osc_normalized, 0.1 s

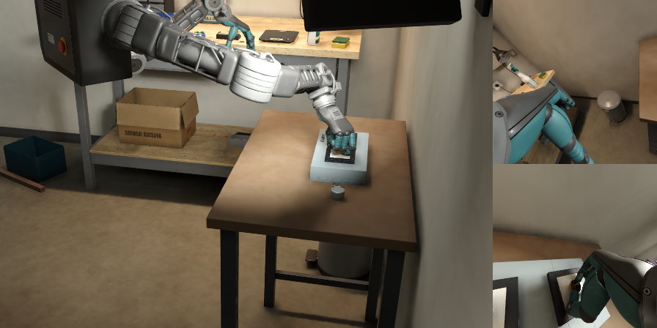R 513 -491 55, 0 0 -100, -3 -100 0, 8, tips 17 31 106, 18 63 108, 6 45 63, -10 42 56. L 632 188 187, 0 0 -100, -100 0 0, 96, tips 15 12 123, 21 -106 124, 4 -106 125, -13 -107 122. Base. Camera -580 -1599 740, 52 74 -42, 82 -57 1

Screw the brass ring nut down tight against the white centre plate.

[0.000, 0.004, 0.001, -0.009, -0.004, -0.046, 1.00, 0.000, 0.000, 0.000, 0.000, 0.000, 0.000, 0.000, 0.000, 0.000, 0.000, 0.000, 0.000, 0.000, 0.000, 0.000, 0.000, 0.000, 0.000, -1.00, 0.000, 0.000, 0.000, 0.000, 0.000, 0.000, 0.000, 0.000, 0.000, 0.000, 0.000, 0.000, 0.000, 0.000, 0.000]
